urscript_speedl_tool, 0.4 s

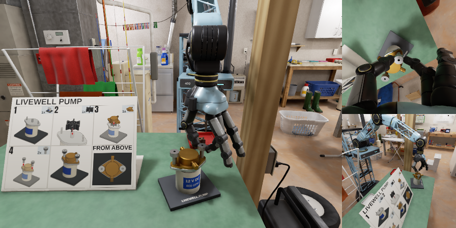R 91 281 489, 0 100 0, 75 0 -67, 21, tips 0 -24 175, 30 103 173, 0 20 177, -30 96 176. Base. Camera 1316, 0 36 93, 100 1 0

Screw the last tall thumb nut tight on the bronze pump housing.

speedl(in_tool([0.001, 0.003, 0.000, -0.01, 0.00, 1.67]), a=5)
rq_move(245)
set_thumb([0.000, 0.003, -0.001])
set_index([0.000, -0.006, 0.003])
set_middle([0.000, 0.000, 0.000])
set_ring([0.000, -0.002, 0.001])
set_base([0.000, 0.000, 0.000])
